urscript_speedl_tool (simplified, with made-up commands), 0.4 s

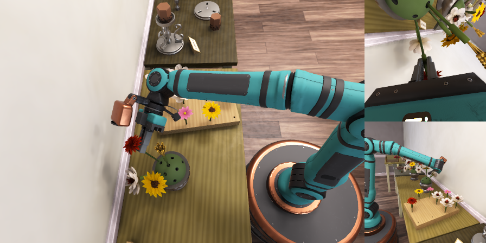R -190 642 228, -36 42 -83, 65 -53 -54, 10. Base. Camera 888, -8 89 44, 100 9 0

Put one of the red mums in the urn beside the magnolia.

speedl(in_tool([0.022, 0.012, 0.005, 0.04, -0.07, -0.11]), a=5)
rq_move(255)
set_base([0.000, 0.000, 0.000])
